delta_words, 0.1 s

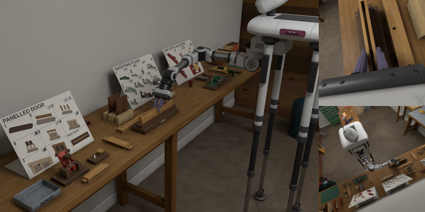R -21 846 1872, -35 76 -55, -83 2 56, 22. Base. Camera 931, 0 41 91, 100 0 0

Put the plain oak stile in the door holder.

R down 6 tipaway 0 close 22 B500500500
